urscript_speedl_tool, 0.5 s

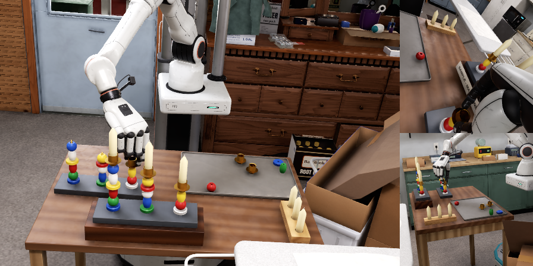R -150 744 1272, 2 100 0, 73 -2 -69, 15, tips 21 39 177, 23 90 178, 10 63 99, -14 59 89, -31 58 80. Camera 874, 4 45 89, 100 -8 0

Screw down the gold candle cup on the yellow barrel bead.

speedl(in_tool([0.000, 0.000, 0.000, 0.00, 0.00, 0.00]), a=5)
rq_move(255)
set_thumb([-0.024, 0.029, -0.001])
set_index([0.026, -0.029, -0.002])
set_middle([0.000, 0.000, 0.000])
set_ring([0.000, 0.000, 0.000])
set_little([0.000, 0.000, 0.000])
